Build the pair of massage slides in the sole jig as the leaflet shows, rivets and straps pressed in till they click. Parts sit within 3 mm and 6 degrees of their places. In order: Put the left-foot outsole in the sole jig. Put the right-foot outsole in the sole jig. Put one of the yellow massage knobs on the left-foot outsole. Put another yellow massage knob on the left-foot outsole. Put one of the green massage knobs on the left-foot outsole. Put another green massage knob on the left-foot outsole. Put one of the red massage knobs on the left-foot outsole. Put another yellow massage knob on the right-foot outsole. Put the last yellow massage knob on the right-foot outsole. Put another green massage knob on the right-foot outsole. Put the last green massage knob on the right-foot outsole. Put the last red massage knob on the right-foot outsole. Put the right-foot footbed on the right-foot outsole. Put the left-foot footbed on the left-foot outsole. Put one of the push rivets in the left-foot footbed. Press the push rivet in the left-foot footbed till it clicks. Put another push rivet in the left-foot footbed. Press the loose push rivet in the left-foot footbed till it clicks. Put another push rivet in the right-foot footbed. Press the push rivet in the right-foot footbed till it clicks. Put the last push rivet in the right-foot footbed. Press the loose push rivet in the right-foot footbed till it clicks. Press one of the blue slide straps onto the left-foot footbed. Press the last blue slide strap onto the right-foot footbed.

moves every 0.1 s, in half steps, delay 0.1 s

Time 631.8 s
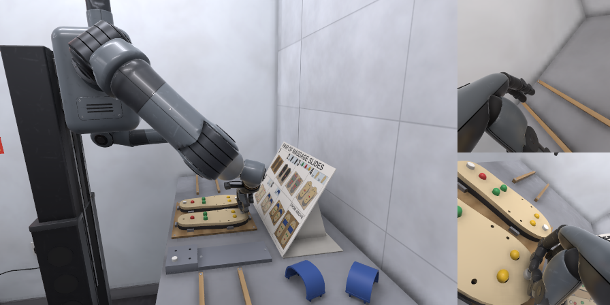C514 R511613471500600503488497599000t516541606i524549608m506544567r487540560e489529369 L463581555500600500477500403096t516513622i529394623m506393625r487460567e368540517

R498502499499500502500m500500497
R498500499
R497484497t502504498i500497497m500500501r500500501
R495464491498496499500t502495500i501507500m500500506r500499505
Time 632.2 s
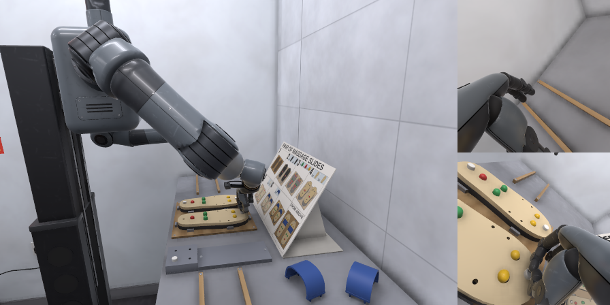C514 R511613470499600502488497599000t516541606i524549608m506544564r487541557e489529369 L463581555500600500477500403096t516513622i529394623m506393625r487460567e368540517

R481454472498488499500t501487501i501516501m500498508r500498507
R460454450500478500500t501486502i502516501m500499508r500498507
R448468434502470501500t500490501m500501506r500500505
R441484424499464502500
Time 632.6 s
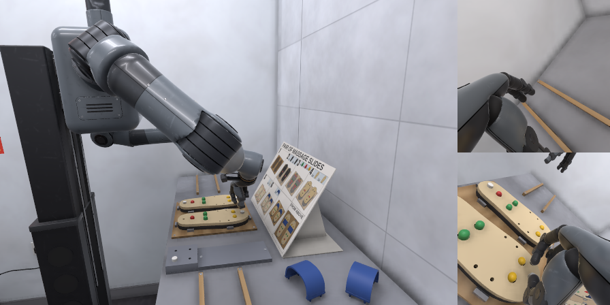C514 R505603463500600502476498597008t517529608i525564609m506542573r487539565e490524361 L463581555500600500477500403096t516513622i529394623m506393625r487460567e368540517

R439494424499464502500m500501501
R439498424499464502500
R439500424499464502500
R437500423499462502500
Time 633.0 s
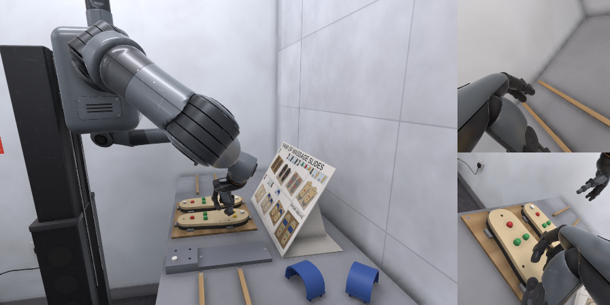C514 R492602446499600502451498587012t517527607i526566609m506544575r487540567e489516349 L463581555500600500477500403096t516513622i529394623m506393625r487460567e368540517

R437500423499462502500
R439500424499464502500
R440500422499464502500
R438500421499464502500
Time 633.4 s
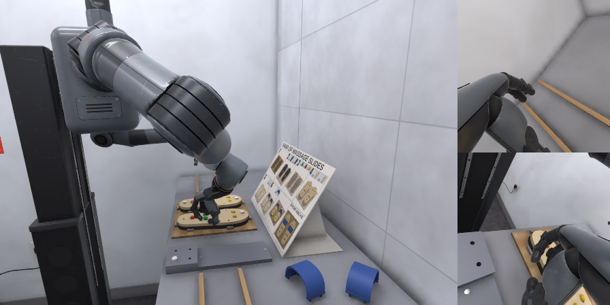C514 R478601430498600502429497571012t517527607i526566609m506544575r487540567e485510340 L463581555500600500477500403096t516513622i529394623m506393625r487460567e368540517

R437504423497464501500
R439510424497464501500
R445522431499468502500
R454536441500472500500e491498492
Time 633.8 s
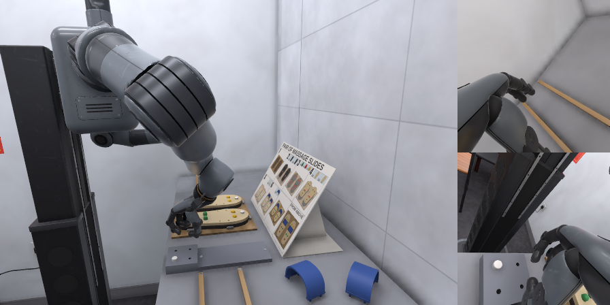C514 R464603413497600501413497549012t517527607i526566609m506544575r487540567e481504333 L463581555500600500477500403096t516513622i529394623m506393625r487460567e368540517

R469540461500482500500
R487538484500492500500
R495526496
hold
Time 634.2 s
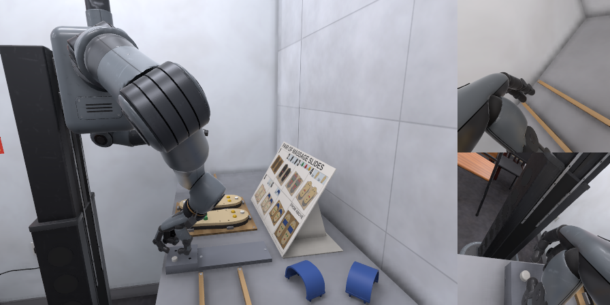C514 R459610406497600501408497539012t517527607i526566609m506544575r487540567e479506332 L463581554500600500477500403096t516513622i529394623m506393625r487460567e368540517

hold
hold
R502502501
R502508501
R502510501
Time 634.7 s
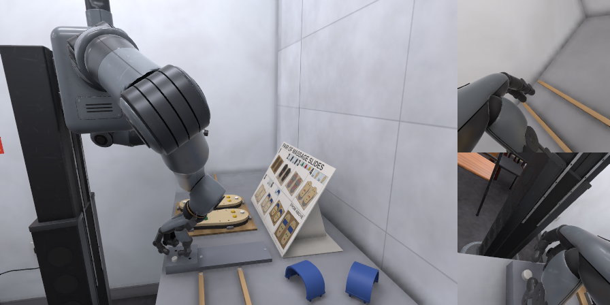C514 R459612406497600501408497539012t517527607i526566609m506544575r487540567e479507333 L463581555500600500477500403096t516513622i529394623m506393625r487460567e368540517

R502510501
R500508500
R500508500
R501510498
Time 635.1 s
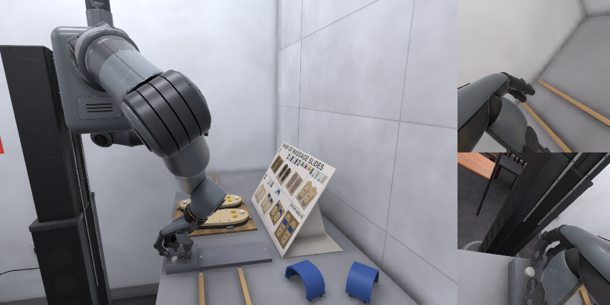C514 R459614406497600501408497539012t517527607i526566609m506544575r487540567e479508334 L463581555500600500477500403096t516513622i529394623m506393625r487460567e368540517

R501510498
R500508500
R499508502
R498506499
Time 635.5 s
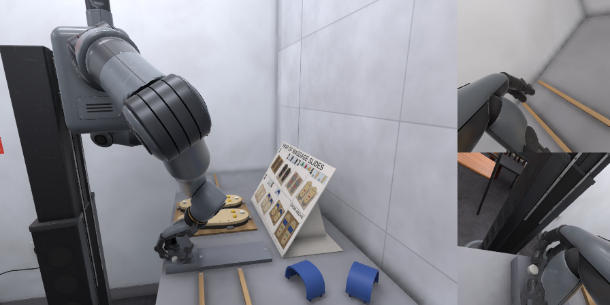C514 R459616406497600501408497539012t517527607i526566609m506544575r487540567e479509334 L463581555500600500477500403096t516513622i529394623m506393625r487460567e368540517

R498498499
hold
R500500500
hold
hold
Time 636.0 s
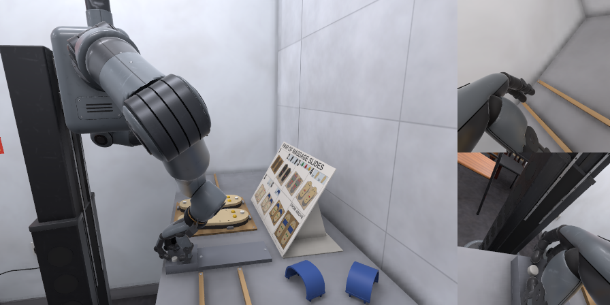C514 R459616406497600501408497539012t517527607i526566609m506544575r487540567e479509334 L463581555500600500477500403096t516513622i529394623m506393625r487460567e368540517

hold
Rt500504500i500496500
Rt500505500i500495500
hold
Ri500495500
Ri500495500
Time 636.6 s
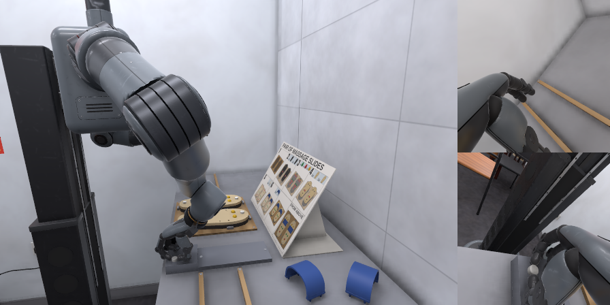C514 R459616406497600501408497539006t517531607i525562609m506544575r487540567e479509334 L463581555500600500477500403096t516513622i529394623m506393625r487460567e368540517

Rt500501500i500495500
Rt500502500i500501500
Rt500500499i500498498
Rt501504498i500494497m500500497r500501498
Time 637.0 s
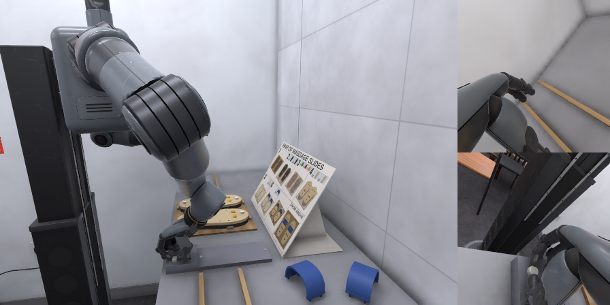C514 R459616406497600501408497539003t517532607i525559609m506544575r487540567e479509334 L463581555500600500477500403096t516513622i529394623m506393625r487460567e368540517

Rt501507496i499490495r500500497
Rt501508497m500500497
Rt501509497i499489495m500500497r500500497
Rt501507498i499491496m500500497r500500497
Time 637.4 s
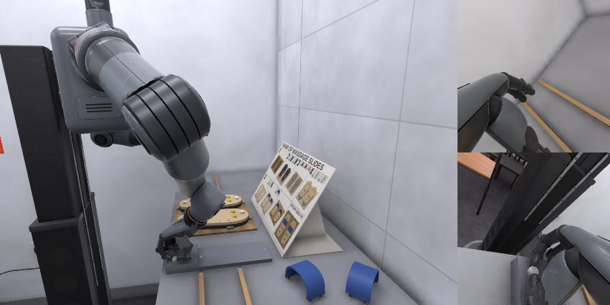C514 R459616406497600501408497539002t517532607i525558609m506544572r487540564e479509334 L463581555500600500477500403096t516513622i529394623m506393625r487460567e368540517

Rt501504499i499493497m500500497
Rt501506498i499493496m500500497r500500497
R502496501t501507497i499491495m500500497
R502478501t501508496i499490494m500500497r500501497
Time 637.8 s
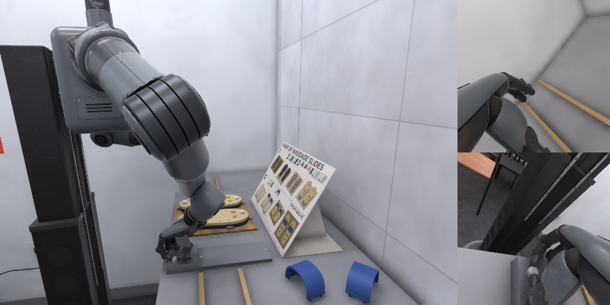C514 R458616406497600501408497539002t517532607i525558609m506544568r487540560e479509334 L463581555500600500477500403096t516513622i529394623m506393625r487460567e368540517

R502458505t502509496m500500497
R500444520498506499500r500501498
R499440543500512500500m500501498
R496456570499518502500t502507497i499492495r500501499
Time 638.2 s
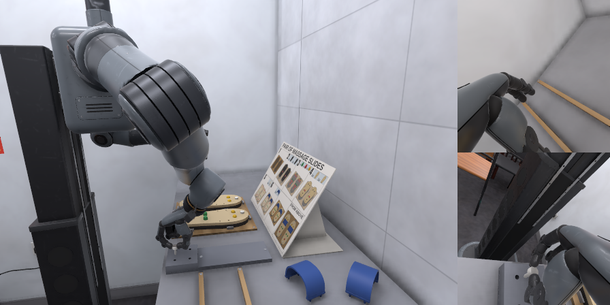C514 R459608408497600500409498541002t517532607i525558609m506544565r487541558e479505332 L463581554500600500477500403096t516513622i529394623m506393625r487460567e368540517

R492476588499522502500t502504499i500494497m500501499r500501499
R493490597500524500500t502503499i500495497r500501499
R495496598501526498500
R493498597503528499500t501505498i500494497
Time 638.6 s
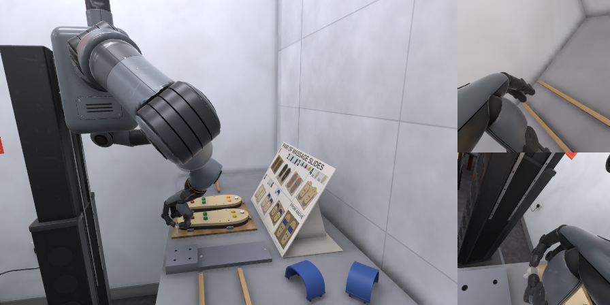C514 R458601426497600500416498554003t517532607i525558609m506545563r486542557e482512338 L463581555500600500477500403096t516513622i529394623m506393625r487460567e368540517

R491500596502528501500t501506497i500493496
R493502597500526500500t501507497i499492496
R495506593501524498500t501508497i499491495
R494514585503522499500t502509496i499490494
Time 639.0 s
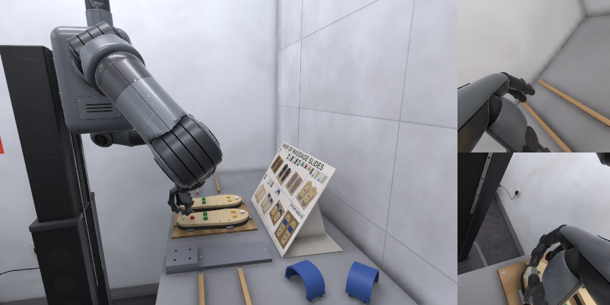C514 R457601447497600500429498570003t517532607i525558609m506545563r486543556e482524349 L463581554500600500477500403096t516513622i529394623m506393625r487460567e368540517

R495522567503518499500
R498528540501512498500
R499528517501506498500
R500516504
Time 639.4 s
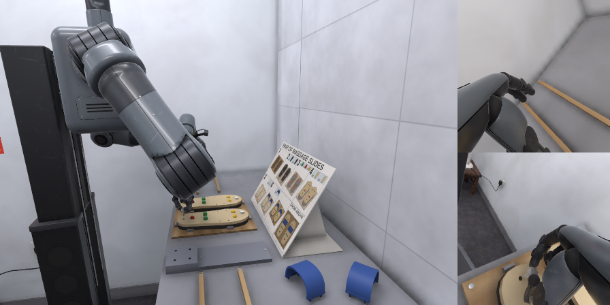C514 R456607463498600501439498579003t517532607i525558609m506545563r486543556e479534359 L463581555500600500477500403096t516513622i529394623m506393625r487460567e368540517

Rt502506498i500493496
Rt501504498i499495497
hold
R499502497
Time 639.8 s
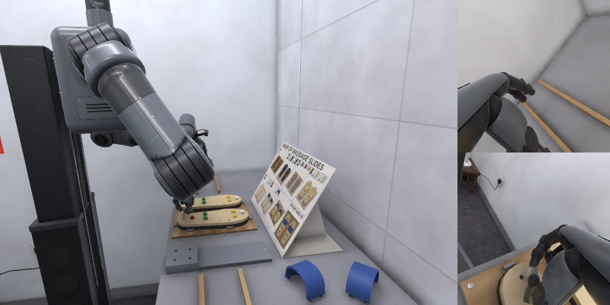C514 R456608463498600501440498580003t517532607i525558609m506545563r486543556e478535360 L463581555500600500477500403096t516513622i529394623m506393625r487460567e368540517

R497504497
R496508498
R498510499
R500510500
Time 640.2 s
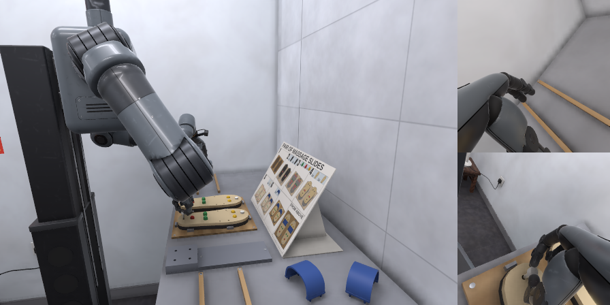C514 R456609463498600501440498580003t517532607i525557609m506545563r486543556e478535360 L463581555500600500477500403096t516513622i529394623m506393625r487460567e368540517

R500512500
R498512499
R498510499
R500510500
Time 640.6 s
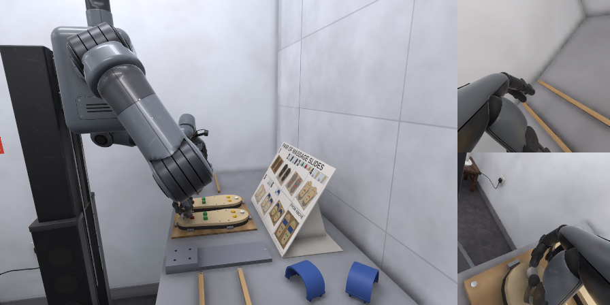C514 R456612463498600501440498580003t517532607i525557609m506545563r486543556e477536361 L463581555500600500477500403096t516513622i529394623m506393625r487460567e368540517

R500512500
R500512500
R500500500
Rt502506499i500494497
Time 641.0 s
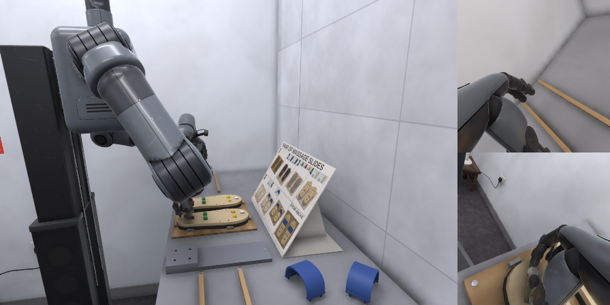C514 R455613463498600502440498580004t517531607i525557609m506545563r486543556e477536361 L463581555500600500477500403096t516513622i529394623m506393625r487460567e368540517

Rt502506498
hold
hold
hold
Rt501505498i499495497
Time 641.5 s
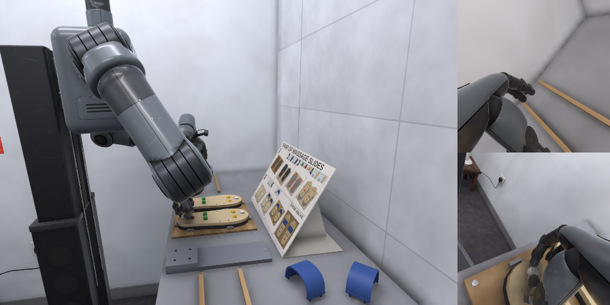C514 R456613463498600501440498580003t517532607i525557609m506545563r486543556e477536361 L463581555500600500477500403096t516513622i529394623m506393625r487460567e368540517

R500498500
R500496500
hold
R499500502
R498504504
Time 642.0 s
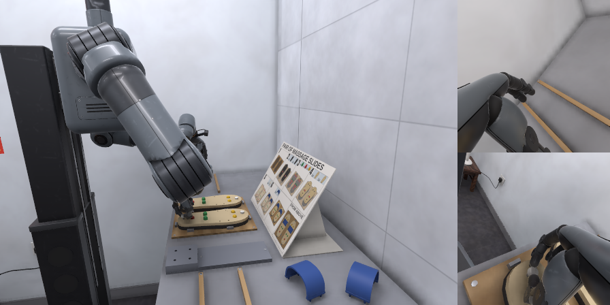C514 R456613463498600501440498580003t517532607i525557609m506545563r486543556e477536361 L463581555500600500477500403096t516513622i529394623m506393625r487460567e368540517

R499508502
R498510499
R498510499
R500506500
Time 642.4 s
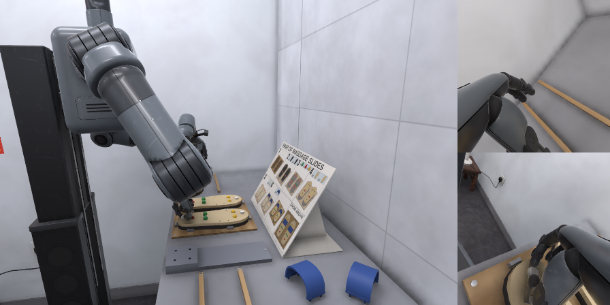C514 R455614463498600501440498580003t517532607i525557609m506545563r486543556e477537362 L463581555500600500477500403096t516513622i529394623m506393625r487460567e368540517

R500500500
Rt502506498i500494497
hold
hold
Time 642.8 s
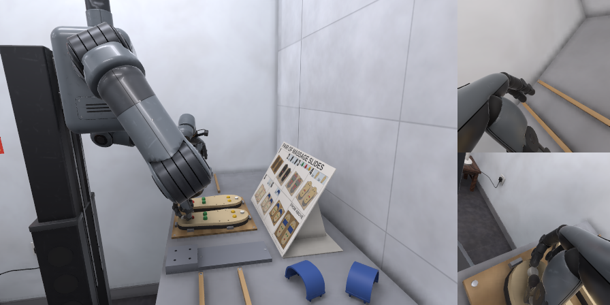C514 R455614463498600501439498580004t517531607i525557609m506545563r486543556e476537362 L463581555500600500477500403096t516513622i529394623m506393625r487460567e368540517

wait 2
Rt501505498i499495497
R500500500t501502499i500498499
Rt500499500i500501500
hold
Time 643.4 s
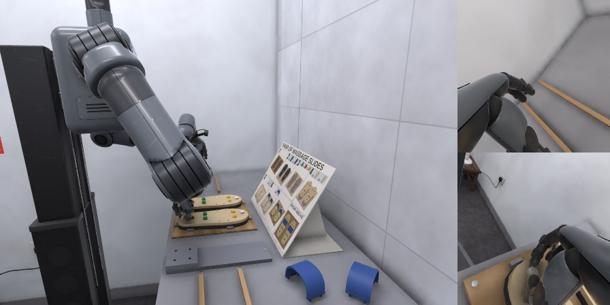C514 R455614463498600501440498580004t517531607i525557609m506545563r486543556e476537362 L463581555500600500477500403096t516513622i529394623m506393625r487460567e368540517

Rt500498500i500502500
Rt500497500i500503500
Rt500494501i501506500m500500501r500500501
Rt500496500i501506500m500499505r500499505
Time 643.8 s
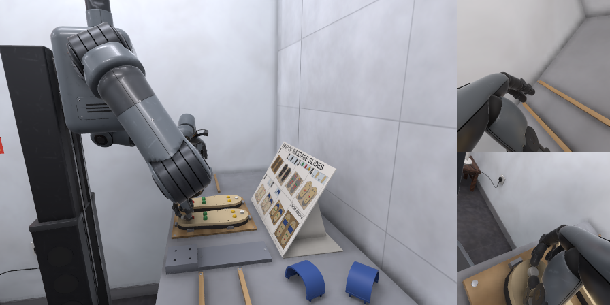C514 R455614463498600501440498580006t517530607i525559609m506545563r486543556e476537362 L463581555500600500477500403096t516513622i529394623m506393625r487460567e368540517

Rt500499500m500498507r500497506
Rm500499508r500498507
R500498500t500502500m500500506r500499505
Rm500500504r500500504
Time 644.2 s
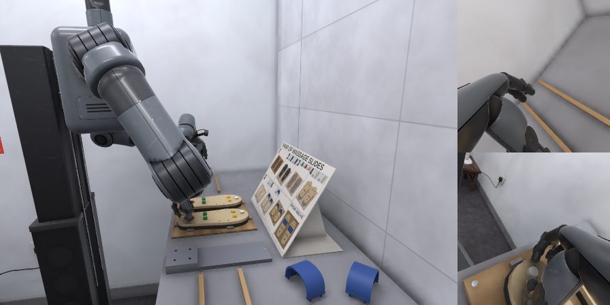C514 R455614463498600501440498580012t517526607i526565609m506543569r487541561e476537362 L463581555500600500477500403096t516513622i529394623m506393625r487460567e368540517

R500496500m500500503
R500492500
R501486498r500500501
R500486500
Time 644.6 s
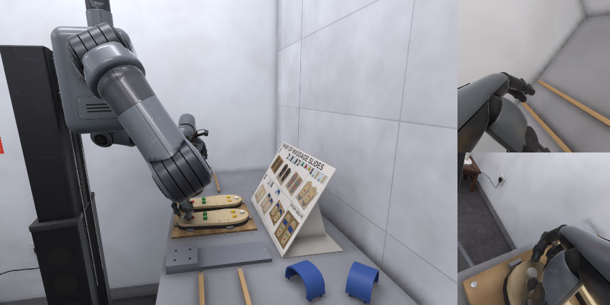C514 R455613463498600501440498580011t517527607i526565609m506543575r487540566e477537362 L463581555500600500477500403096t516513622i529394623m506393625r487460567e368540517

R500488500
R500492500
hold
hold
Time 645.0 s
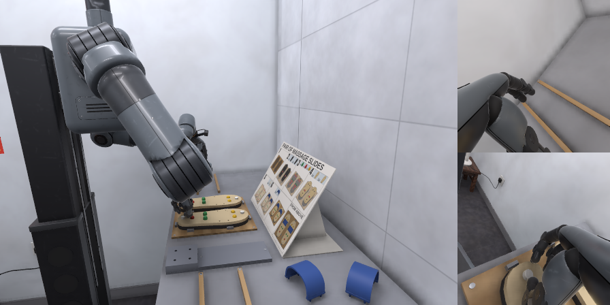C514 R455611463499600501440498580011t517527607i526565609m506543575r487540567e477536361 L463581555500600500477500403096t516513622i529394623m506393625r487460567e368540517

Rt500502500i500498500
Rt500505500i500495500
hold
Ri500495500
Ri500495500
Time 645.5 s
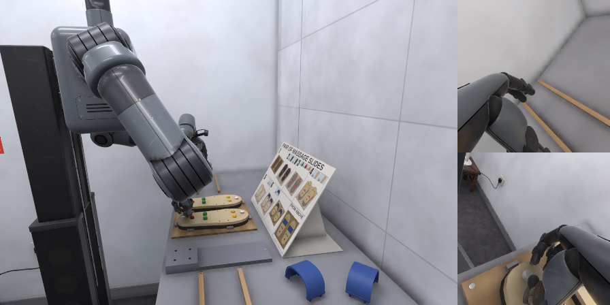C514 R455611463498600501440498580005t517531608i525561609m506543575r487540567e477536361 L463581555500600500477500403096t516513622i529394623m506393625r487460567e368540517

Rt500501500i500495500
Rt500502500i500495500
Rt500503500i500495500
Rt500504500i500495500
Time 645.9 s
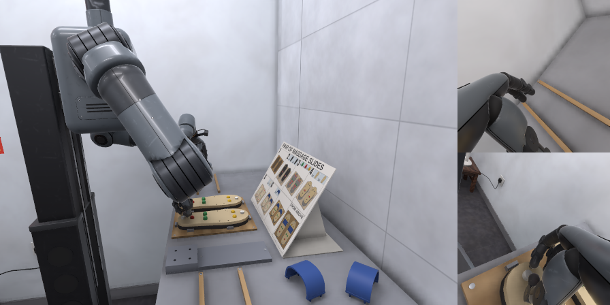C514 R455611463498600501440498580000t517533608i525556609m506543575r487540567e477536361 L463581555500600500477500403096t516513622i529394623m506393625r487460567e368540517

Rt500504500i500496500
Rt500504500
R500504500t500504500
R500510500t500504500
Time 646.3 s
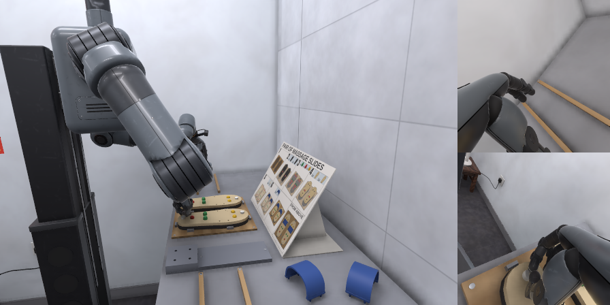C514 R455611463498600501440498580000t517537608i524551609m506543575r487540567e477536361 L463581555500600500477500403096t516513622i529394623m506393625r487460567e368540517

R500512500t500502500
R500512500t501502498i500497498m500500499r500500499
R501512498t501503498i500495497m500500497r500500498
R501516498t501507497i499492496r500500497
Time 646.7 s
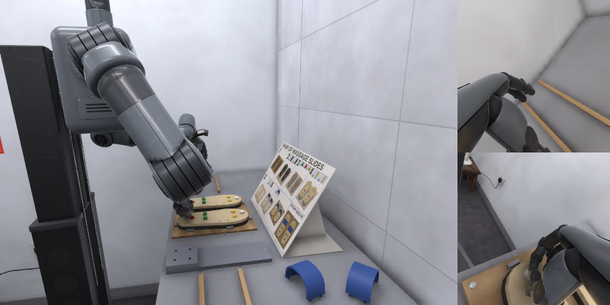C514 R455613463498600502440498580000t517539607i524551609m506544575r487540566e477536361 L463581554500600500477500403096t516513622i529394623m506393625r487460567e368540517

R501518498t501509496i499491494m500500497r500500497
R501520498m500500497r500500497
R500500500i499491495m500500497r500500497
R501500498m500500497r500500497
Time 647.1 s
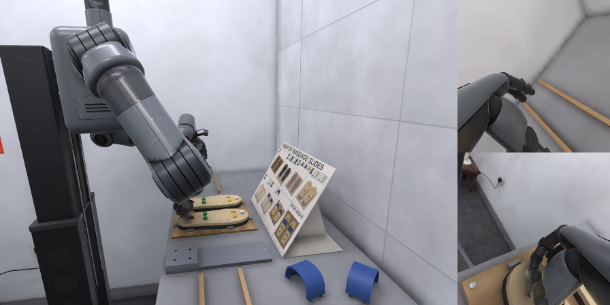C514 R455613463498600502440498580000t517539606i524550608m506544570r487540563e477537362 L463581554500600500477500403096t516513622i529394623m506393625r487460567e368540517

Rm500500497r500500497
Rm500500497r500500497
Rm500500497
Rm500500497r500501498
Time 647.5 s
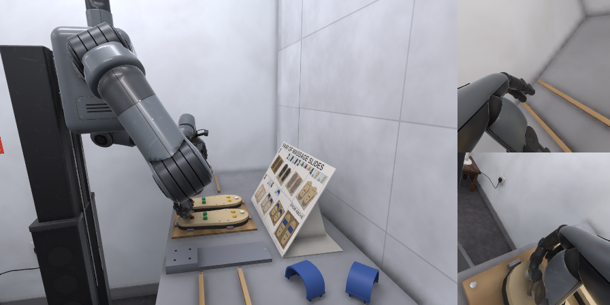C514 R455613463498600501440498580000t516541606i524548608m506544567r487540559e477537361 L463581555500600500477500403096t516513622i529394623m506393625r487460567e368540517

R501496498i500494496
R501478498t502501499i500501498m500500502r500500502
R503458497t501492501i501511501m500500506r500499506
R513442490t501486503i502517501m500501508r500500507
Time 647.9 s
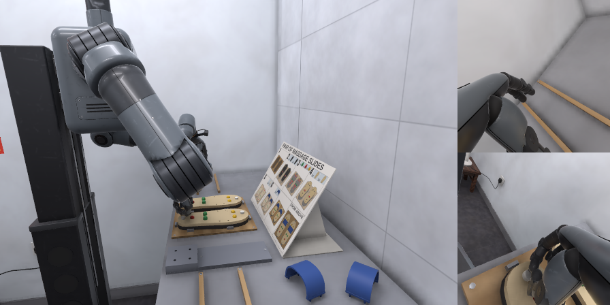C514 R455610463499600501439498580000t516540606i524550607m506544566r487541559e477536361 L463581555500600500477500403096t516513622i529394623m506393625r487460567e368540517

R522430484t500487503m500500506r500500506
R536426476t500492501m500500505r500500504
R544432469t500497499
R547444468
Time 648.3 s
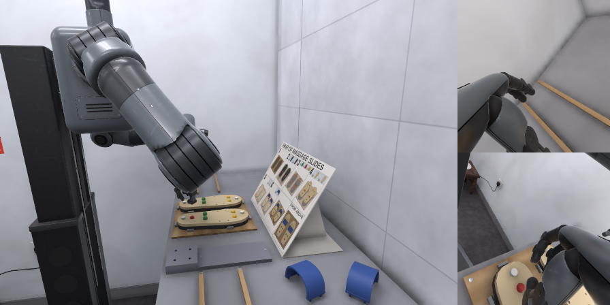C514 R462594459499600502440498580011t517527608i526566609m506544574r487540566e482529355 L463581555500600500477500403096t516513622i529394623m506393625r487460567e368540517

R542462473
R530488480
R516508489
R508510497
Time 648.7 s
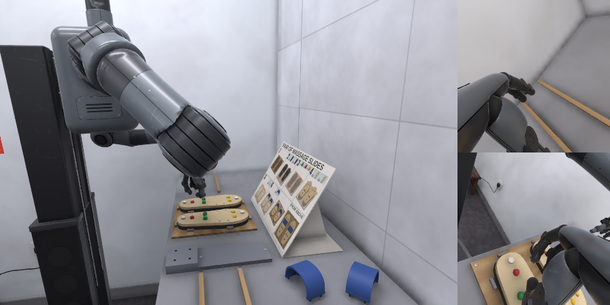C514 R469588453498600502440498580012t517527607i526566609m506544575r487540567e485520349 L463581554500600500477500403096t516513622i529394623m506393625r487460567e368540517

hold
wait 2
Ri500501501
Rt500496506i500506508m500500507
Rt499484514i501520515m500506525
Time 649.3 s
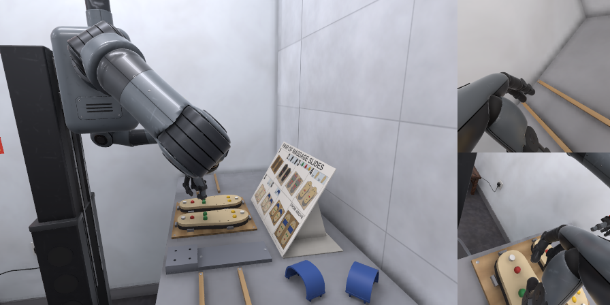C514 R470589453498600502440498580012t517527608i526567609m506544575r487540567e485520349 L463581555500600500477500403096t516513622i529394623m506393625r487460567e368540517

Rt500472515i503532514m500530544
Rt500468509i503529507m500553541
Rt501476502i502520500m500553525
Rm500538506
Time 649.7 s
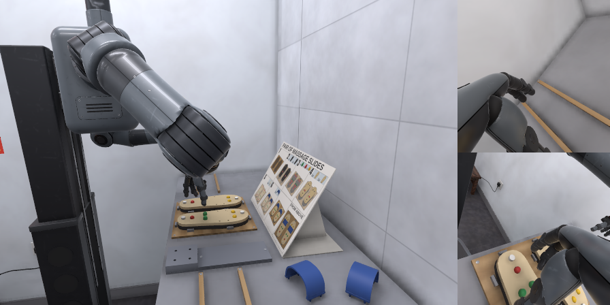C514 R470589453498600502440498580065t516501623i528598625m506568618r487540567e485520349 L463581555500600500477500403096t516513622i529394623m506393625r487460567e368540517

Rt500494499m500518500
hold
hold
R514500482501506498500
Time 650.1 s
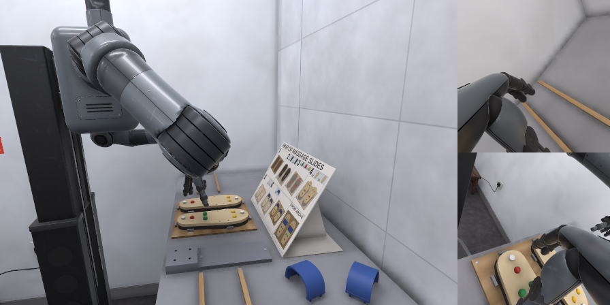C514 R470589453498600502440498580096t517487622i529604624m506607625r487540567e485520349 L463581555500600500477500403096t516513622i529394623m506393625r487460567e368540517

R532502461502514496500
R550502441504522495500
R560504428504526495500
R567504420502528494500
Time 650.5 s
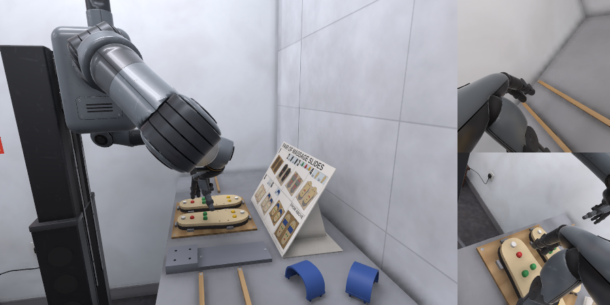C514 R476589446501600503448498585096t517487622i529604624m506607625r487540567e482516341 L463581555500600500477500403096t516513622i529394623m506393625r487460567e368540517

R572504418501530492500
R572504420501532492500
R570504419501532492500
R571504417501530492500
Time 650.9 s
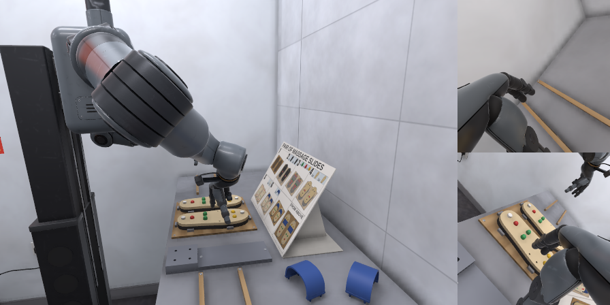C514 R494590425508600504472498596096t517487622i529604624m506607625r487540567e474503328 L463581555500600500477500403096t516513622i529394623m506393625r487460567e368540517

R572504418501530492500
R572504418499532491500
R570504419499532491500
R572504418499530491500
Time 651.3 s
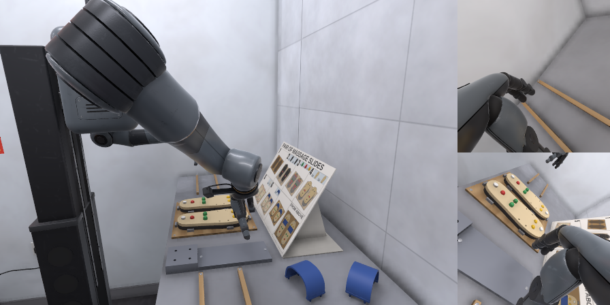C514 R509591406515599502495499600096t517487622i529604624m506607625r487540567e468492321 L463581554500600500477500403096t516513622i529394623m506393625r487460567e368540517

R572504420499530493500
R578504425497532492500
R585504430497532492500
R592504444498532495500
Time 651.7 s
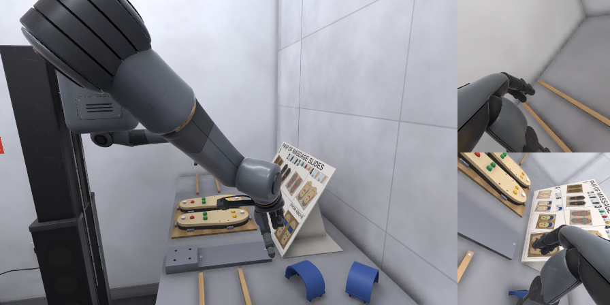C514 R526592389521598496519500598096t517487622i529604624m506607625r487540567e465487319 L463581555500600500477500403096t516513622i529394623m506393625r487460567e368540517

R601504458497534497500
R607504474499532497500
R609506484499532497500
R612506492499532497500
